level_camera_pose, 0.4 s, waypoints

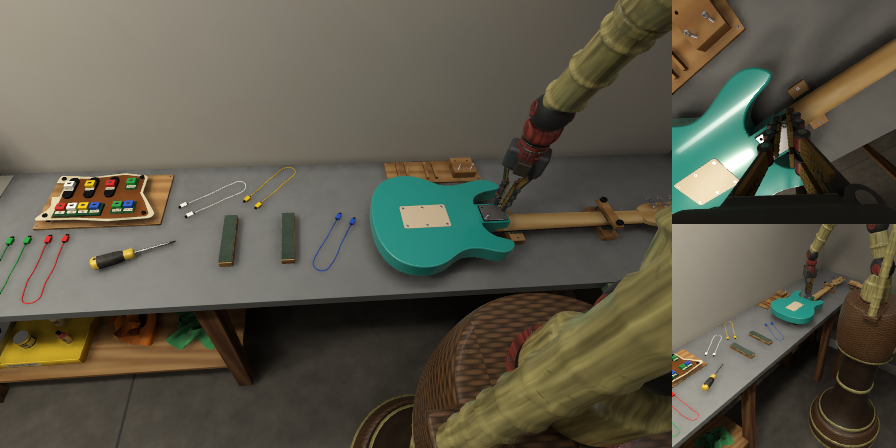R 470 731 673, 0 100 -1, 88 0 -47, 7. Base. Camera 832, 2 78 62, 100 -3 0
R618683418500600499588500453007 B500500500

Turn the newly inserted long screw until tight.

R619683417499600500515500401000
